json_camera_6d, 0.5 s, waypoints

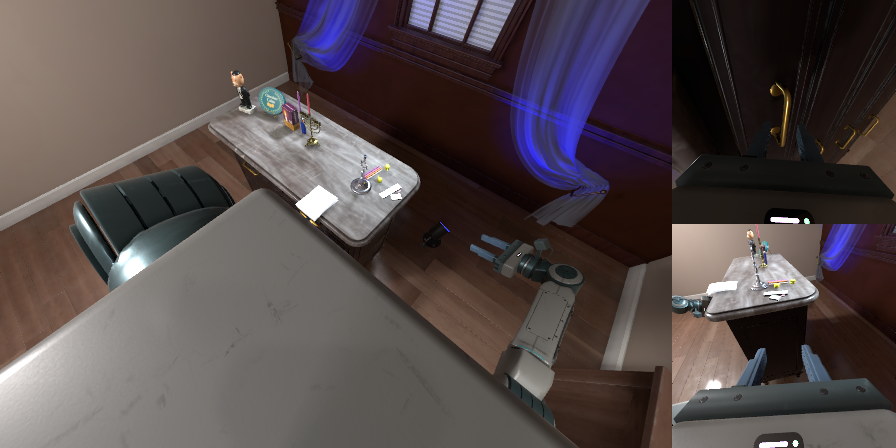R 469 63 745, -55 -40 74, 80 -52 31, 50. L -131 -6 1031, 30 -48 82, -34 76 56, 36. Camera 1614, 0 -51 -86
{"right": {"position": [0.469, 0.063, 0.745], "rotation": [-0.261, -0.755, -0.602, 0.796, -0.521, 0.308], "gripper": 0.050}, "left": {"position": [-0.131, -0.006, 1.031], "rotation": [0.892, 0.447, -0.069, -0.336, 0.756, 0.561], "gripper": 0.036}}

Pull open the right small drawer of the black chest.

{"right": {"position": [0.469, 0.063, 0.744], "rotation": [-0.261, -0.754, -0.603, 0.796, -0.521, 0.307], "gripper": 0.050}, "left": {"position": [-0.119, -0.024, 1.063], "rotation": [0.890, 0.451, -0.063, -0.344, 0.756, 0.558], "gripper": 0.033}}
